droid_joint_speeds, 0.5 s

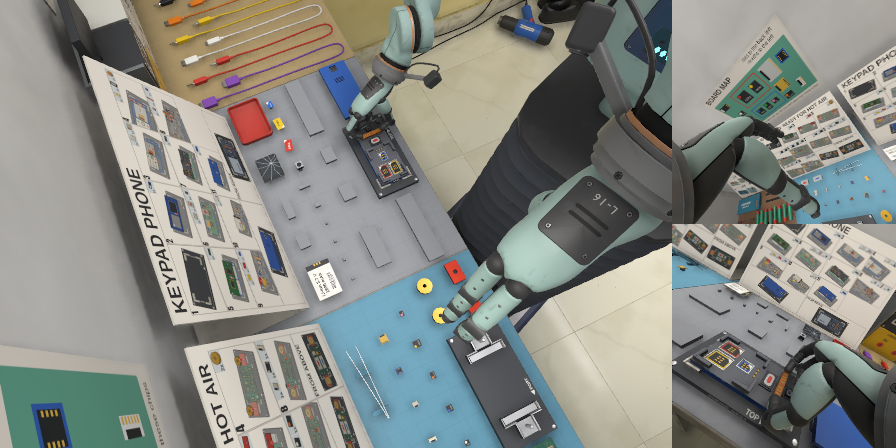R joints -37 55 -8 129 26 -45 79, 248 -342 23, 11 32 -94, 93 -36 -1, 22, tips 14 15 91, 14 62 91, 5 36 58. L joints 126 38 -87 90 120 -95 108, 471 -29 463, 0 0 -100, -100 0 0, 81, tips 13 10 103, 18 -89 104, 3 -90 105. Torso joints 354. Base. Camera 614 -52 799, -23 -25 -94, -71 70 -1

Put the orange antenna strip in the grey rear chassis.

[0.00, -0.01, 0.00, 0.00, -0.01, 0.00, 0.00, 0.68, 0.000, -0.009, 0.001, 0.000, 0.012, 0.001, 0.000, 0.000, 0.000, 0.00, 0.00, 0.00, 0.00, 0.00, 0.00, 0.00, 0.00, 0.000, 0.000, 0.000, 0.000, 0.000, 0.000, 0.000, 0.000, 0.000, 0.000, 0.000, 0.000, 0.000]
